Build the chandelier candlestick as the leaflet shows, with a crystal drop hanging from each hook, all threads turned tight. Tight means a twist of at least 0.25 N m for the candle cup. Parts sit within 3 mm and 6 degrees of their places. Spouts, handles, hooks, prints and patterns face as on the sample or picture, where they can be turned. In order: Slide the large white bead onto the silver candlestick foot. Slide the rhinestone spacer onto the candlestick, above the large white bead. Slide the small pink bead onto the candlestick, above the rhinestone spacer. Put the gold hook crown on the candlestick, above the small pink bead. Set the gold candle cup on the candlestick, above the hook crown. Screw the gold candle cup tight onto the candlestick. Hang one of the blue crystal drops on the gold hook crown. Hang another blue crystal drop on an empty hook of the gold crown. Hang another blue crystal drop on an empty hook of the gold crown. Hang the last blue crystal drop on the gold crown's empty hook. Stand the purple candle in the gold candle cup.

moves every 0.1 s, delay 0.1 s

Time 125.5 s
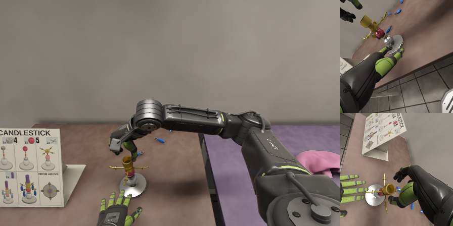C535 R464608337500600500415500552050t515514624i524579625m507579625r490541562l478540557e558579333 L463648293492600500511501401046t569412587i534358598m507344599r477352593l451377583e401570253

R500483499r500500502 L502488485
Rr500500502 L500496494m500499498
Rr500500502l501500501
L500499499
Rr500499501l501500501
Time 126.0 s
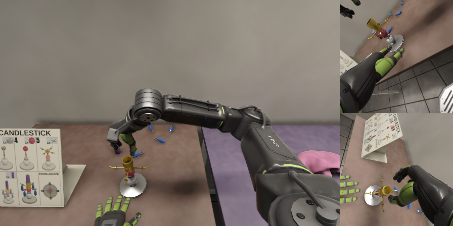C535 R464602337500600500415500552049t515515625i524578626m507579625r490541565l478540559e557575334 L464644288492600499511500401046t569412587i534356596m506346601r477352593l451377583e399568252

Rl500499501 Lm500497496
R499498497 L500499498
R499498497 L500499498
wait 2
Rt500499500i499502500m500499500
Rt500493501i498508501m499490497
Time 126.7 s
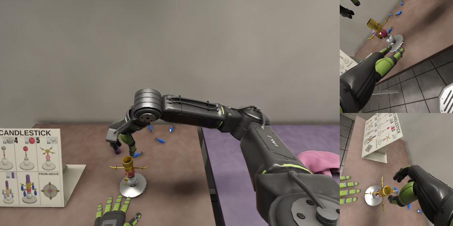C535 R464602337500600500415500552049t515515625i524578626m507579625r490540566l478539560e557575335 L464644288492600499511500401047t569412587i534356596m506345600r477352593l451377583e399568253

Rt500484501i495518501m498472479
Rt500477499i494521499m499467459
Rt501480498i494518497m501478460
Rt501487497i496510497m501491473
Rm501499488
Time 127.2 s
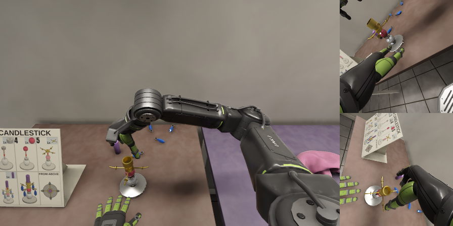C535 R464602337500600500415500552065t515493625i518601625m505545588r490540566l478539560e557575335 L464644288492600499511500401047t569412587i534356596m506345600r477352593l451377583e399568253

Rm500499494
Rm500500496
R503502505502499499500t499515501i499489501 L494494497500502500500
R508508517504498498500t499517499 L484486495500505500500
R513514529506498496500t500516497i500487501 L472478493500508500500
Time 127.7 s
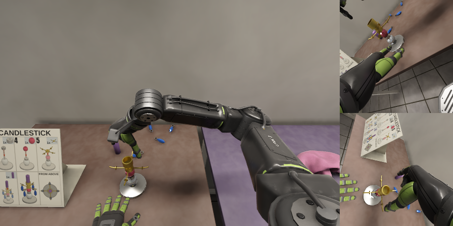C535 R464603339501600502414500551062t515495624i515599625m506544574r490540566l478539560e557575334 L462642288491600499509500400047t569412587i534356596m506345600r477352593l451377583e398567252

R517517537508497495500t500511490i500487490 L465473491500511500500
R519519540509496495500t501512485i500487486 L462470489500512500500
R520520541510497495500t501511486i501489483 L461469489500512501500
R520520542510497496500t501513491i501491490 L461468490500512501500
R519520541510497496500t501510497i502490496 L461468490500511500500
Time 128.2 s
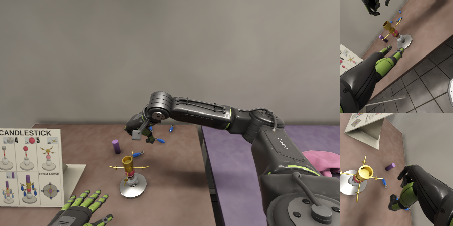C535 R474613360509598517412500547030t516516608i516578610m506544574r490540566l478539560e565576332 L443628284491600501489500401047t569412587i534356596m506345600r477352593l451377583e383549230

R520520542510496495500t500500499i501498499 L462467491499511499500e488473441
R519519541510496495500t500503499i501495498m500500498r500500498l501501498 L465467492499511498500e493482445
R519519542510497496500t500499500i500497500m501500500r500500501l501500500 L473467497499510496500e497487457
R519521541510497496500t500502500m500500501r500500501 L484470502498508494500
R520520541510497496500t501502500i500498501m500500501l500500501 L494477504498505495500
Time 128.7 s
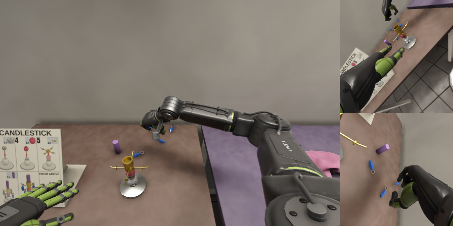C535 R485625384516593534409501541019t517523606i517570607m506544574r490540565l479539559e570578331 L426611281496600502470500405047t569412587i534356596m506345600r477352593l451377583e377536201

R520520542510496496500t500503499i500497499m500500499r500500499 L500488502499502497500
R520520542511496497500t500502500i500499500m500500499r501500500
R520520541511496497500t500503500i501496499r500500499l500500499
R520521540510497496500t500500501i500501501m500500501r500500501l501500500e490505502
R518523538510497497500e486506503
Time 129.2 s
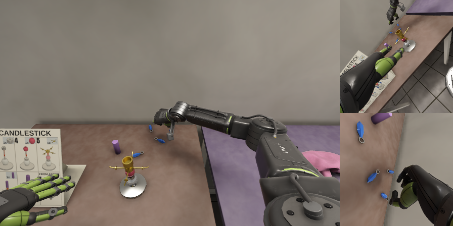C535 R496636408519584552406500534014t517526606i518567607m506544573r490540566l478539559e568581330 L425606282500600500467500406047t569412587i534356596m506345600r477352593l451377583e377534198

R514524532509497498500
R511526522506498498500
R506520511503499499500
R502509503
hold
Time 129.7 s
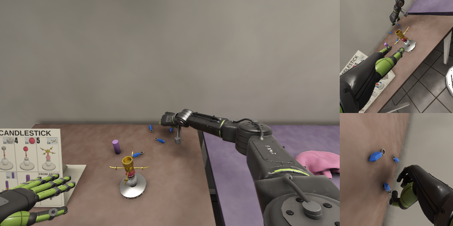C535 R503649421520577561405501531016t517525607i517568608m506544574r490540566l479539560e561585330 L425607282500600500467500406047t569412587i534356596m506345600r477352593l451377583e377534198

hold
hold
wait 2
R500498499501500500500 L499500499
hold
hold
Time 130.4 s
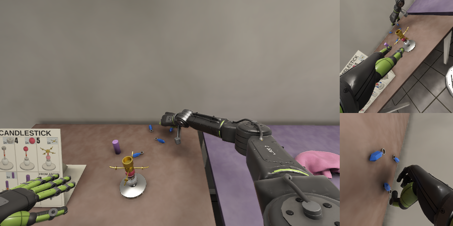C535 R502648421520577561405500531016t517525607i517568608m506544574r490540566l479539560e561586330 L425607282500600500467500406047t569412587i534356596m506345600r477352593l451377583e377534198

hold
R501502501
R503506505
R503510506
R503511504
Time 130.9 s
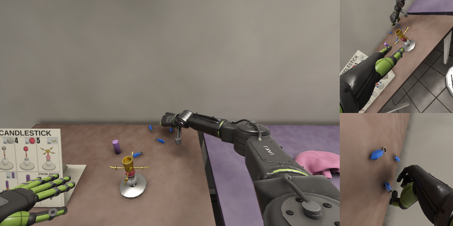C535 R503650422520576561405500531016t517525607i517568608m506544574r490540566l479539560e560586331 L425607282500600500467500406047t569412587i534356596m506345600r477352593l451377583e377534198

R502513502
R502513500
R500510499
R500506498
R500502498 L500499499
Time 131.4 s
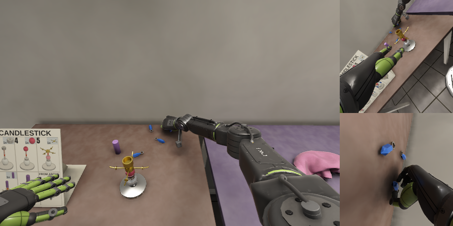C535 R504657424520577561405500531016t517525607i517568608m506544574r490540566l479539560e555589330 L425607282500600500467500406047t569412587i534356596m506345600r477352593l451377583e377534198

R500500498
hold
hold
Rt501505500i501495500
hold
